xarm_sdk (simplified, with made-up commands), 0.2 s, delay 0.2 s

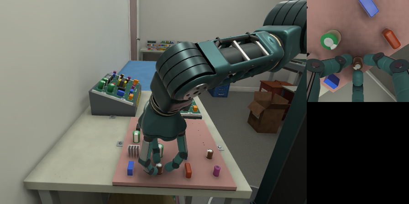R 550 -38 811, 0 0 -100, 9 100 0, 22, tips 0 -19 153, 17 10 152, -17 10 152. Base. Camera 696 234 1100, -38 -83 -40, -91 41 3
arm.set_servo_cartesian([549.8, -38.2, 811.3, 179.7, -0.1, 174.6])
arm.set_gripper_position(127)
arm.move_thumb(0.0, -19.2, 152.5)
arm.move_index(16.7, 9.6, 152.5)
arm.move_middle(-17.0, 9.8, 152.4)
base.move(0.0, 0.0, 0.0)

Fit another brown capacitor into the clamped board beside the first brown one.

arm.set_servo_cartesian([549.4, -38.4, 809.6, 179.7, 0.1, 174.6])
arm.set_gripper_position(97)
arm.move_thumb(0.0, -14.2, 152.5)
arm.move_index(12.7, 6.6, 152.5)
arm.move_middle(-13.0, 7.8, 152.4)
